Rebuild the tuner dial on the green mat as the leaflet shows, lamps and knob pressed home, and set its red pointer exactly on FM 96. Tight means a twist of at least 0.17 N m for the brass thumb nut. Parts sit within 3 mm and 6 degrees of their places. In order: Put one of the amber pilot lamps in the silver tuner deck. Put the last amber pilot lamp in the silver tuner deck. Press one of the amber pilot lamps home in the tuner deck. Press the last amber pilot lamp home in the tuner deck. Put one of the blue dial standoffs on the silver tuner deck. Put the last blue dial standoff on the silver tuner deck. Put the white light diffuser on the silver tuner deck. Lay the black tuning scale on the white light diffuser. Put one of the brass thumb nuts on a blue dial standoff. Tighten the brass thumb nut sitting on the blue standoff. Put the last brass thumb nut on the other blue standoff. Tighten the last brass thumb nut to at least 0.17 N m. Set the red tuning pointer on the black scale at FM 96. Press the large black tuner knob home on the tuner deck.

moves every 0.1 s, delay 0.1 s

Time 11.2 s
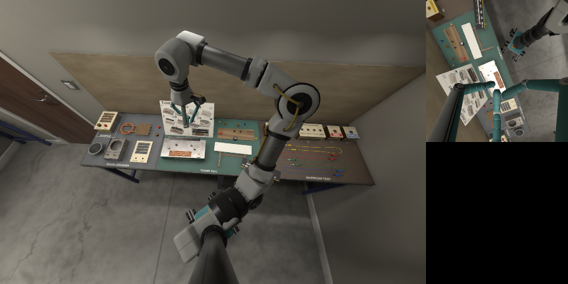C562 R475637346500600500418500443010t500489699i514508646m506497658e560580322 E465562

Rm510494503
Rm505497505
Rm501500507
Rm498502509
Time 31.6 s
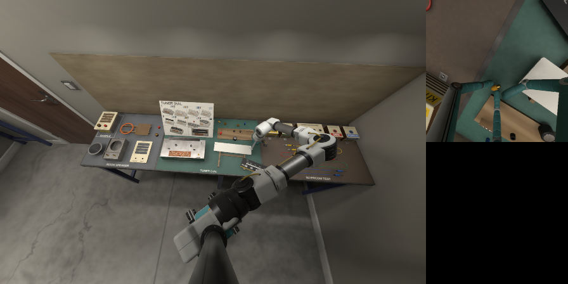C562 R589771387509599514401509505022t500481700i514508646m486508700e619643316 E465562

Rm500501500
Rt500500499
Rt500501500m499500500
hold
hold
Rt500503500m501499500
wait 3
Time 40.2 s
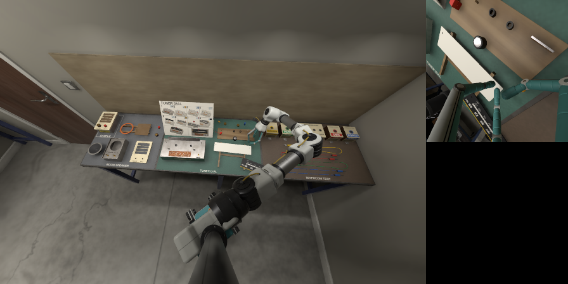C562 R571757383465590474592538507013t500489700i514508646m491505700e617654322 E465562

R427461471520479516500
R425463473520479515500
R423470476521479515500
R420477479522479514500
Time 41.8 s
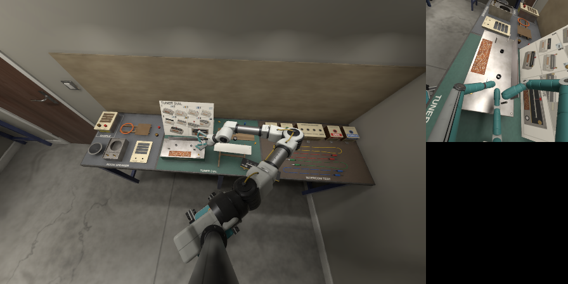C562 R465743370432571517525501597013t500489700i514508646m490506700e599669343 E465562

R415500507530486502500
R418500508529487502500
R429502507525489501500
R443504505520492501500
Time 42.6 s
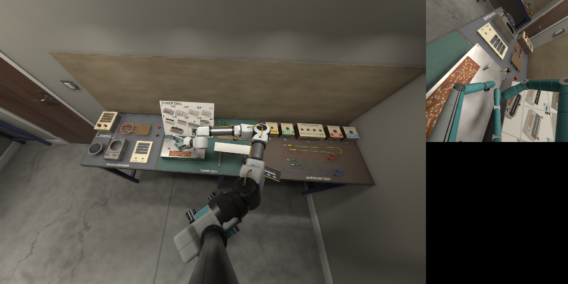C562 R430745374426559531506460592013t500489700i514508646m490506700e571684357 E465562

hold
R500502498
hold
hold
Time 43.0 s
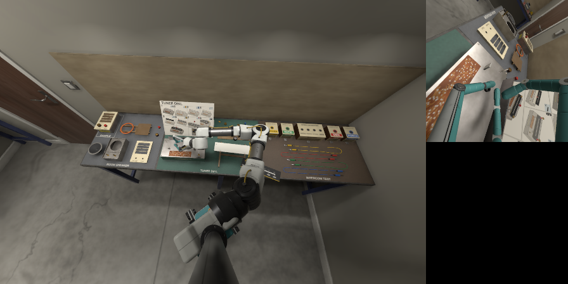C562 R430747374426559531506460591013t500489700i514508646m490506700e571685357 E465562

hold
Rt500497500m498501500
hold
Rt500497500m498501500
Rt500498500m498501500
Rm498501500
hold
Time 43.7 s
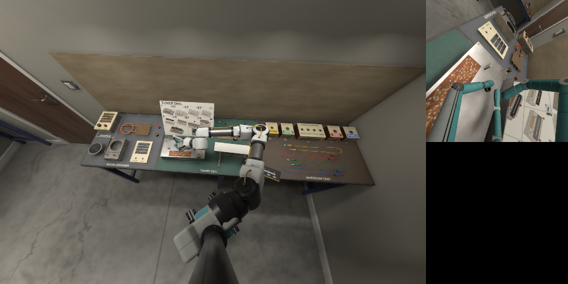C562 R430747374426559531506460591019t500485700i514508646m487508700e570685357 E465562

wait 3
R499498499
R500496499
R504493499499500500500
R510490499496501500500
R525487501491504500500
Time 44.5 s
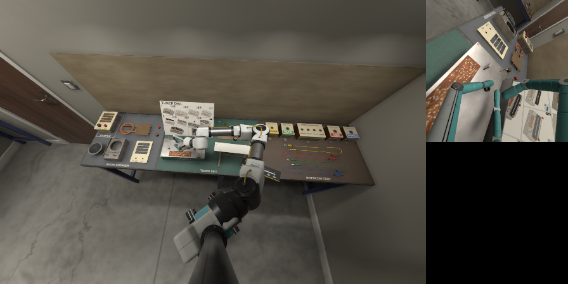C562 R431745374426559531506461592019t500485700i514508646m487508700e572684357 E465562

R542485503485507500500
R561483506478510500500
R574482507473512499500
R582481508470514499500
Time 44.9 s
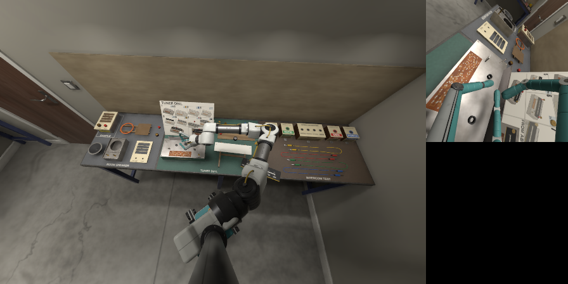C562 R448741376429566525515480597019t500485700i514508646m487508700e586676352 E465562

R584482509470515498500
R585484509470516497500
R585488508470517496500
R585491508470518496500
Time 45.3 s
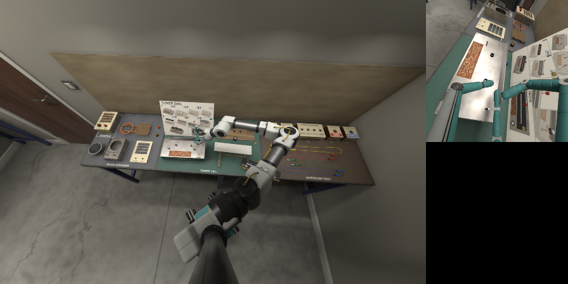C562 R475738379435575514532511594019t500485700i514508646m487508700e604666339 E465562

R586494507471518495500
R586495508471519494500
R586496508472519492500
R586496508473520491500e520485473
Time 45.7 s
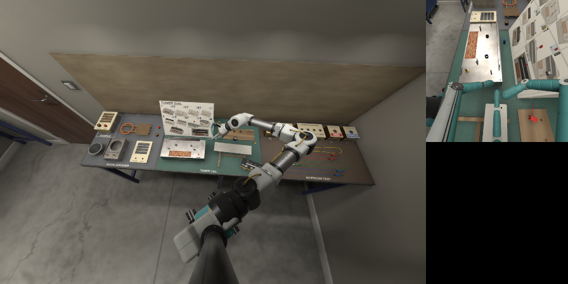C562 R502737382442581502552536578019t500485700i514508646m487508700e614657327 E465562

R586497508473520490500
R586497508474521489500
R586498508475521488500
R586500508476521487500
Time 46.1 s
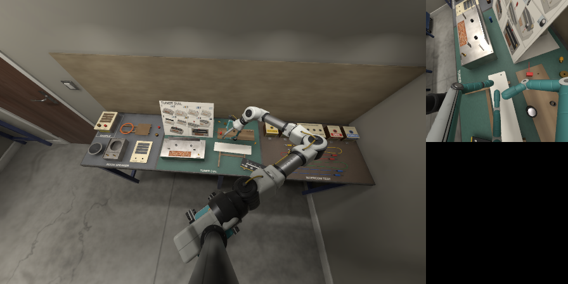C562 R530737384450586490571548551019t500485700i514508646m487508700e618654321 E465562

R586503508477521486500
R585507508478522485500
R584512508478522483500
R583516508479522483500
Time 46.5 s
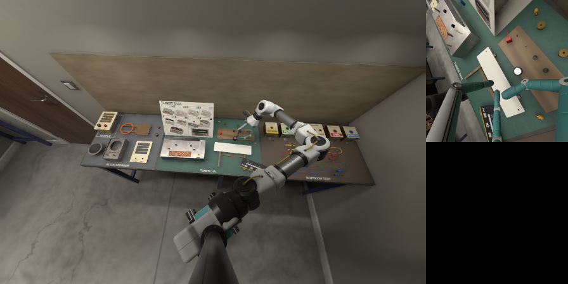C562 R558739387460589478587544521019t500485700i514508646m487508700e618652320 E465562

R581519508480521482500
R574521506483519483500
R563523505486517485500
R545527502490512488500
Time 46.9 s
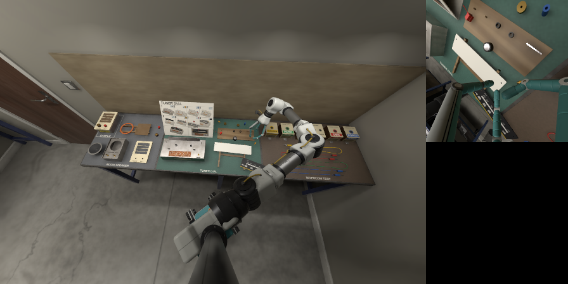C562 R583746389470590468595530493019t500485700i514508646m487508700e615656325 E465562

R529530501494508492500
R515533499497504495500
R506533499
R502531498
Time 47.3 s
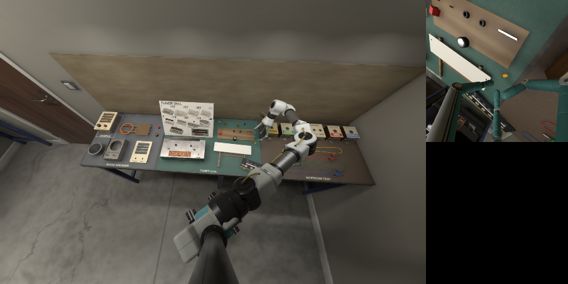C562 R591757389473590465596522484019t500485700i514508646m487508700e612660329 E465562

R500527498
R499519498
R499512498
R499506498
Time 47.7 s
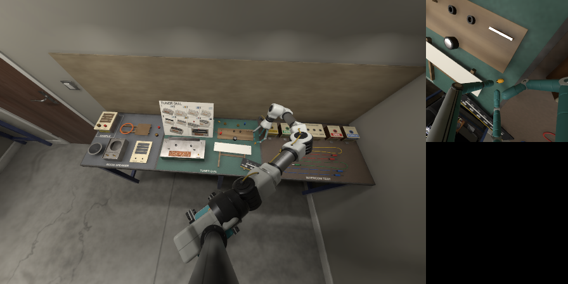C563 R591764389474590465596522484019t500485700i514508646m487508700e610663331 E465562

hold
hold
hold
hold
R501504498500503500500
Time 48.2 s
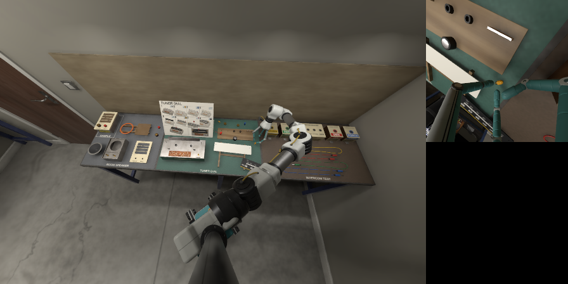C562 R591765389474590465596522484019t500485700i514508646m487508700e610663331 E465562

R502509497500505500500
R503514497500507500500
R502516497500507500500
R501514498
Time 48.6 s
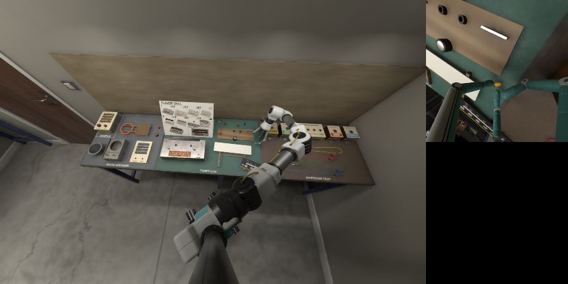C562 R591769389472590466595522478019t500485700i514508646m487508700e610664331 E465562

R500510498
hold
hold
hold
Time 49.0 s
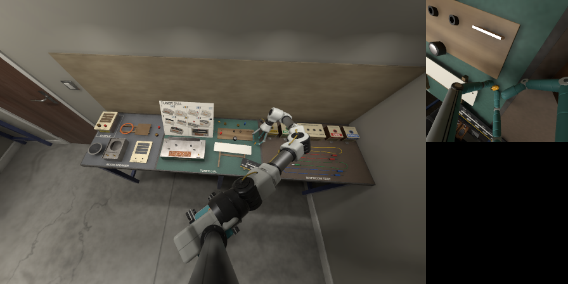C562 R592772389471590467595522477019t500485700i514507646m486507700e610665332 E465562

Rt500503500m503499500
hold
Rt500503500m503500501
Rt500503500
Rt500503500
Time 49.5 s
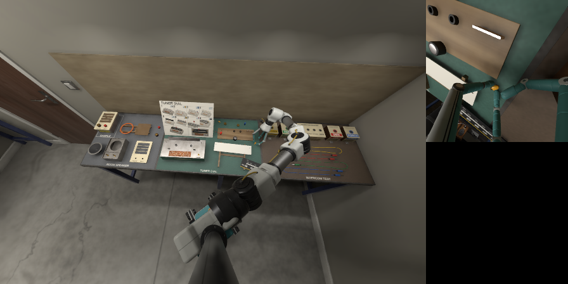C562 R592772389471590467595522477016t500487700i514507646m487507700e609665332 E465562

R500500498t500503500m501500500
Rt500503499
Rt500504499
Rt500504498
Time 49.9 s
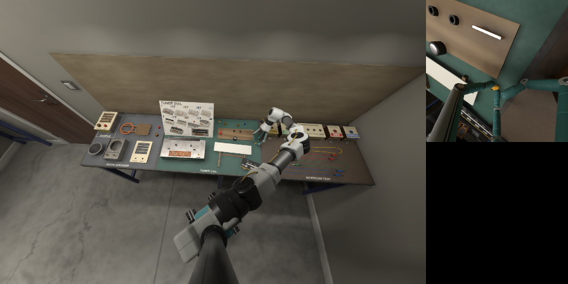C562 R592772389471590467595522477015t500489700i514507646m487507701e609665332 E465562

hold
hold
Rt500502500
Rt500501500
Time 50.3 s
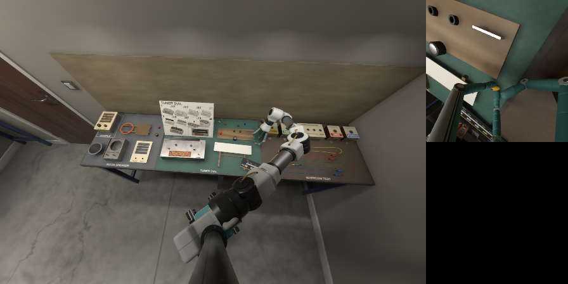C562 R592772389471590467595522477015t500490699i514507646m487507700e610665332 E465562

R500497498t500500501
R500493498t500499501m501499500
R500489498
R500486498t500499500
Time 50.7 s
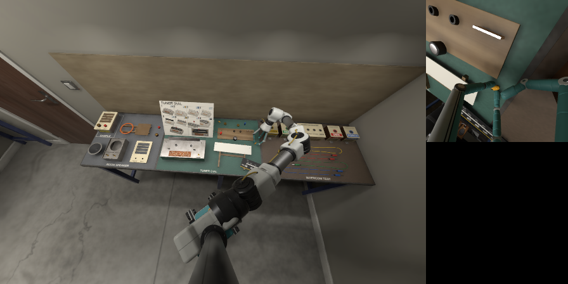C563 R592771389471590466595522477016t500489700i514507646m487507701e610665331 E465562

R500488498t500500499i501501501
Rt500500499
Ri500501500m501500500
R500497498t500501499
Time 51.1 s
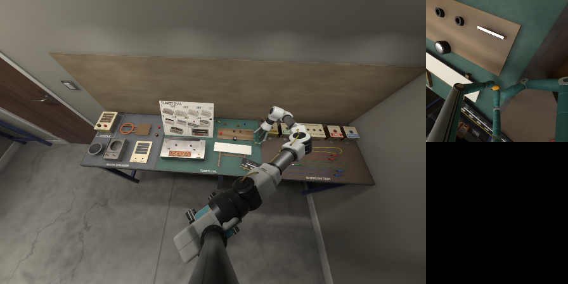C562 R592768389471590467595522477016t500488700i514507646m487507701e610664331 E465562

Rt500502499
Rt500503500
hold
hold
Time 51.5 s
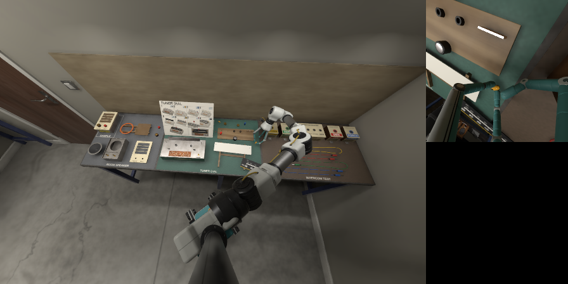C562 R592768389471590466595522477015t500490699i514507646m487508701e610664331 E465562

R500494498t500500501
R500489498
R500481498t500499500
R500473498t500498499m501500500
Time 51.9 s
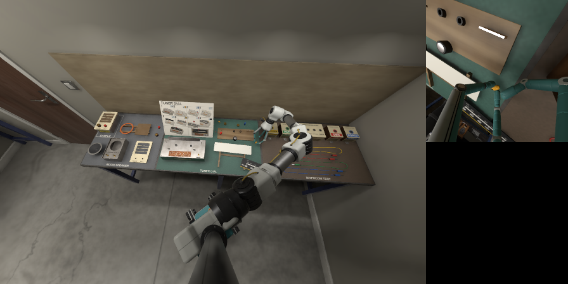C563 R592766389471590467595522477016t500489700i514508646m487508701e611662330 E465562

R499466498t500500499
R497463498501500501500
R489461497503497503500
R478462496505494505500
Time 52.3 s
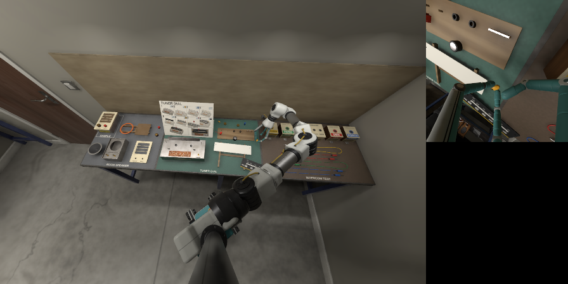C563 R591755389471590468595523477016t500489700i514508646m487509701e613658327 E465562

R460463494509488508500e510489486
R444465492513484511500e510491485
R432467490516480514500
R425468489518478516500
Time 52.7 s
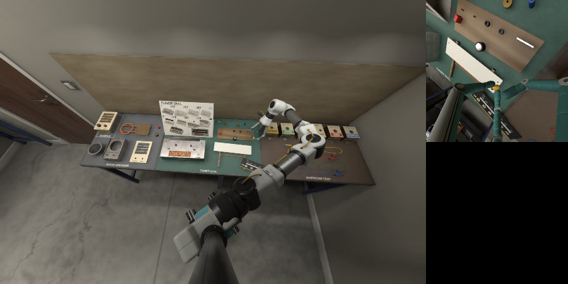C562 R578746388467590473594532492016t500489700i514508646m487509701e616654323 E465562

R421471488520477516500
R418474488521476515500
R416481488522476514500
R414487488523476514500
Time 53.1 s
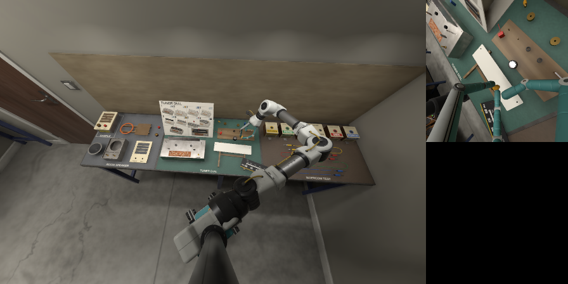C562 R550737385457589484584546528016t500489700i514508646m487509701e619651318 E465562

R413493488523477513500
R412496488524477512500
R412498488525477511500
R412498488526478510500
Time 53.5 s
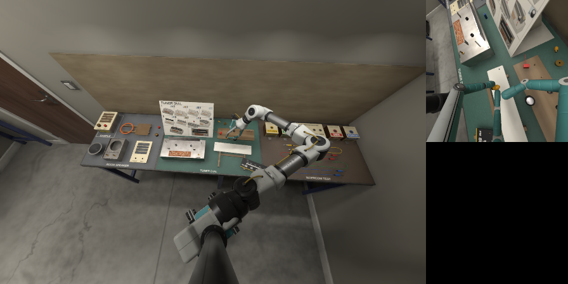C562 R522735383449586494567544560016t500489700i514508646m487509701e617653321 E465562

R412499488527478509500
R412499488527478509500
R411499487528479508500
R411499487528479507500
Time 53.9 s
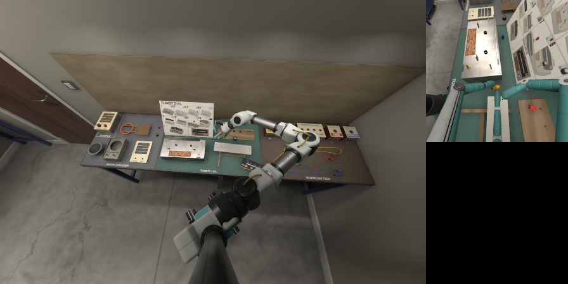C562 R494735380441580505546528584016t500489700i514508646m487509701e611659330 E465562

R411501487529480505500e464523539
R412503488530480504500
R412507487530481503500
R413510487530481503500
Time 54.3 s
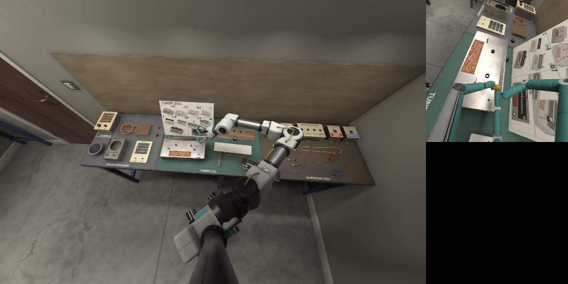C562 R466737378435574516525501597016t500489700i514508646m487509701e598668344 E465562

R413513487531482502500
R416514488530484501500
R426515490527486500500
R440514492523489500500
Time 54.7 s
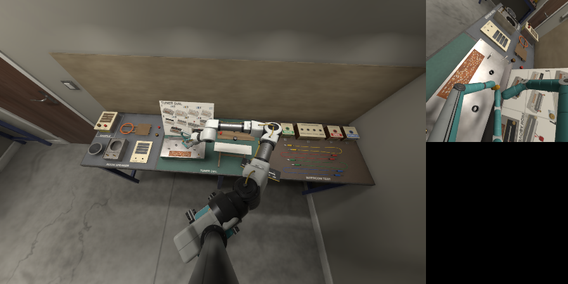C562 R440741374429566525506470595016t500489700i514508646m487509701e578677355 E465562

R460514494516493500500
R477512495
R490510497
R496507499502499500500
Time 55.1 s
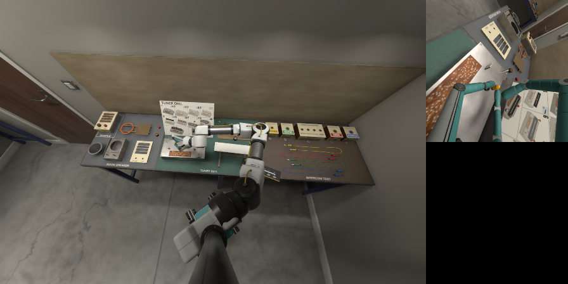C562 R430745374428562530500457590016t500489700i514508646m487509701e569683358 E465562

R499504499
hold
R500501498
hold
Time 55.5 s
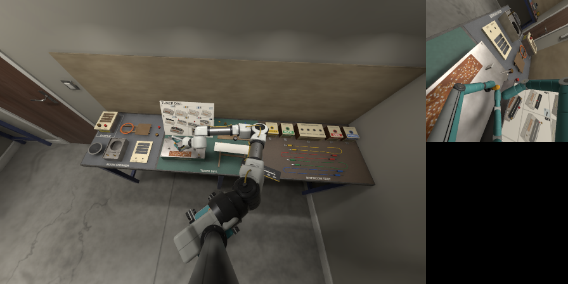C562 R429747374427562530500457590016t500489700i514508646m487509701e569684358 E465562

hold
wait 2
R500501498
R500503498
R500505498
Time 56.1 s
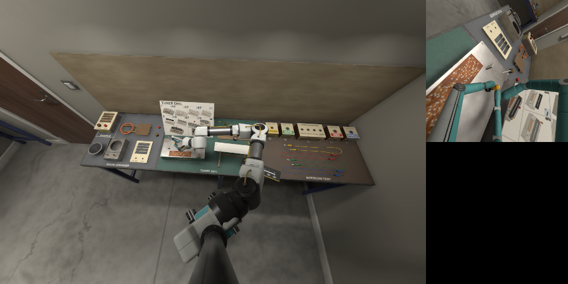C562 R429747374427562530500457590016t500489700i514508646m487509701e569684358 E465562

R500506498
R500506498
R500505498
R500503498
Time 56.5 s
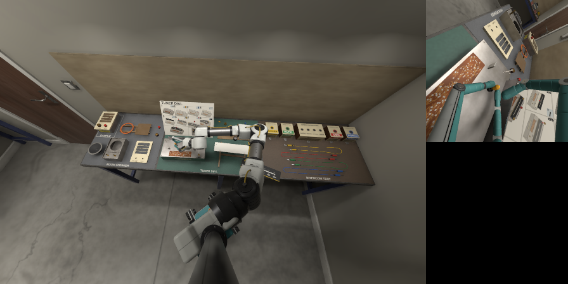C562 R429749374428562530500457590016t500489700i514508646m487509701e569685357 E465562

R500502498
R500501499
hold
R500500499
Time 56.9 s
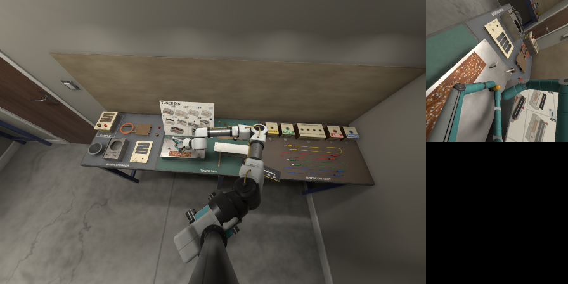C562 R429750374428562530500457590016t500489700i514508646m487509701e569685357 E465562

Re502496501
hold
hold
hold
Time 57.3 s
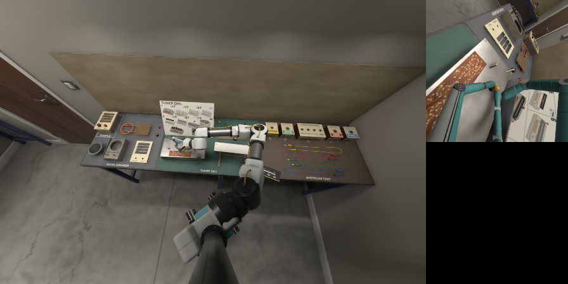C562 R430750374427562530500457590016t500489700i514508646m487509701e569684357 E465562

R500499498
hold
R500499498
hold
R501500498
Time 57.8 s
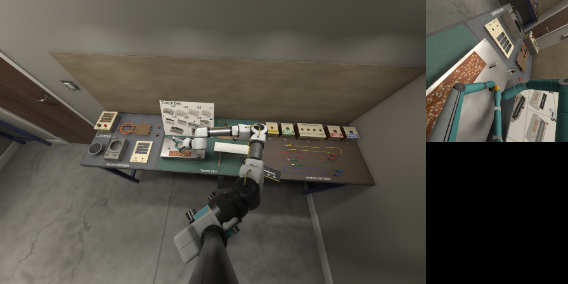C562 R430750374427562530500457590016t500489700i514508646m487509701e569684358 E465562

hold
hold
R500499498t500501500
Rt500502500
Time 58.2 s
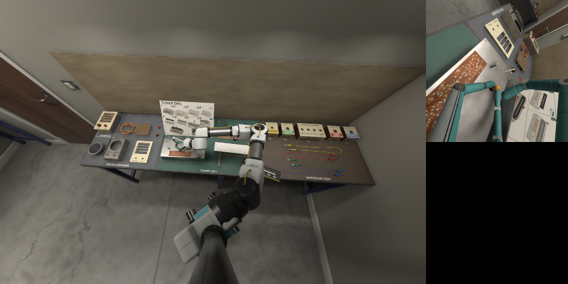C562 R430751374427562530500457590016t500489700i514508646m487509701e569684357 E465562

hold
hold
Rt500498499m498501499
hold
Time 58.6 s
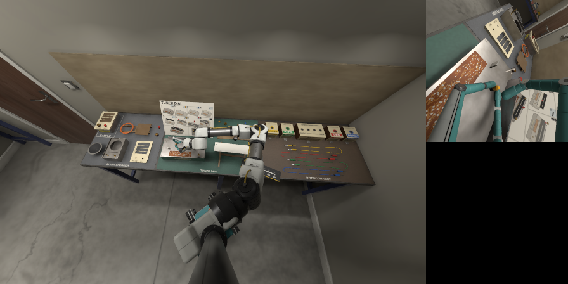C562 R430751374428562530500457590016t500490700i514508646m487509701e569684357 E465562

Rm498501500
Rt500498500m497501500
Rt500497500
Rt500497500m497500499
Rt500497500m498501499
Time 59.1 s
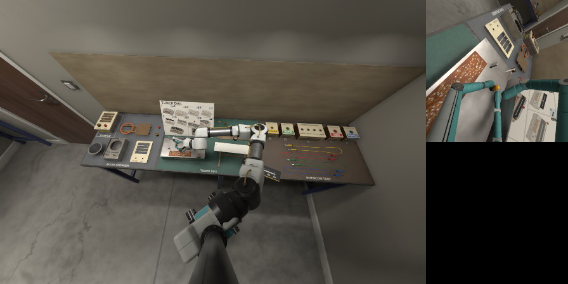C562 R430750374428562530500457590022t500485699i514508646m483510700e569684357 E465562

Rt500496500m498501499
Rt500496500m497501500
Rt500496500m497501500
Rt500496501
Rt500495501
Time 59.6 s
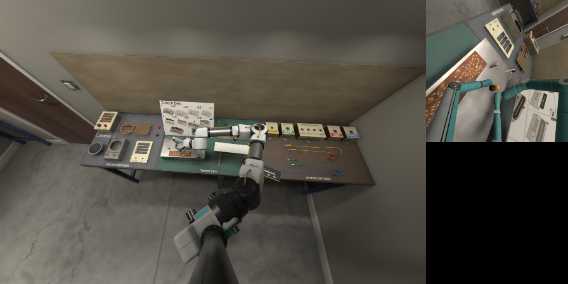C562 R430750374428562530500457590027t500480699i514508646m480512700e569684357 E465562

hold
Rt500498500
Rt500504500m503498500
Rt500504500
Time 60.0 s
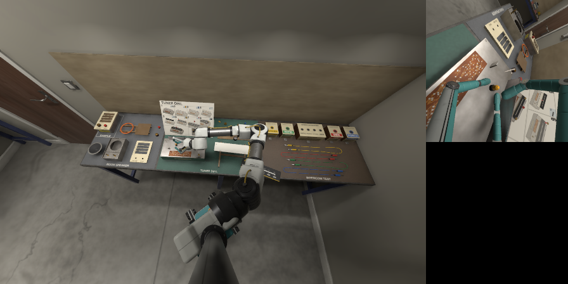C562 R430750374428562530500457590030t500476700i514508646m480512700e569684357 E465562

hold
Rt500504500m503498500
hold
Rm502499500
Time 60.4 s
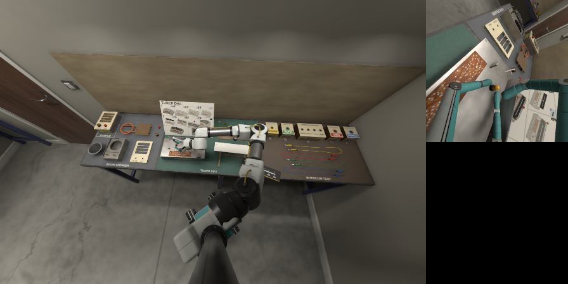C562 R430750374428562530500457590023t500482700i514508646m484509700e569684357 E465562

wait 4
R499495498
R500491498
R500482498
R500475499
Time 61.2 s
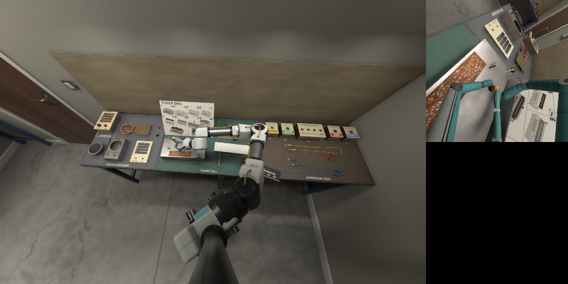C562 R430748373428562530500457590022t500483700i514508646m484509699e569683358 E465562

R501469499
R504466500
R516469503499501499500
R530474508498502498500
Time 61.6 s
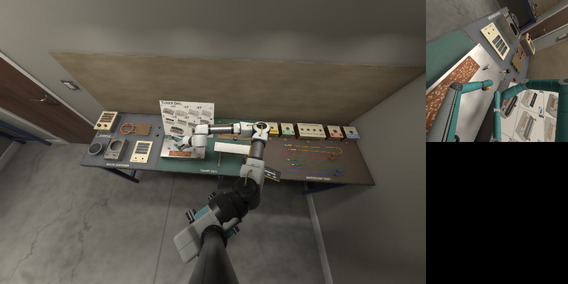C562 R432739374428562530500457590022t500483700i514508646m484509699e572679358 E465562

R549482514497503496500
R564489519496503495500
R574494523495504494500
R579496524495504493500
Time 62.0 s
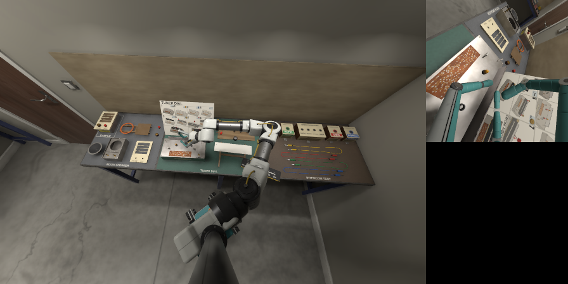C562 R450735380432567530501460592022t500483700i514508646m484509699e586672352 E465562

R581497525495505493500
R582497525495505493500
R581498526495505493500
R579497529495505494500
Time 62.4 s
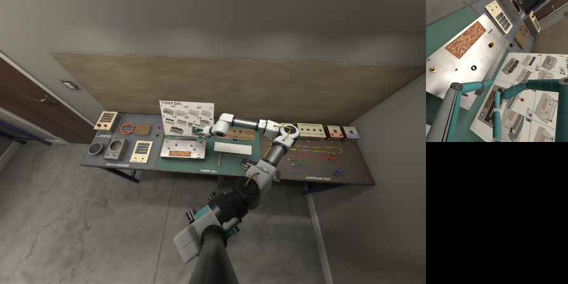C562 R475735389439574529503465594022t500483700i514508646m484509699e602665340 E465562

R576497535495505494500
R573497541496504494500
R570497546496504493500
R567498550496505493500
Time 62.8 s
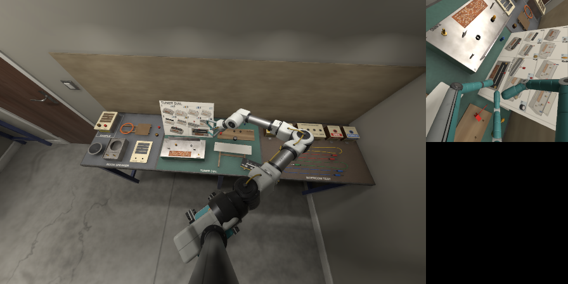C562 R499735401446579528506470595022t500483700i514508646m484509699e611660331 E465562

R561501553496505493500
R554507555496505493500
R540517558496505493500
R527528562496506493500e471517532
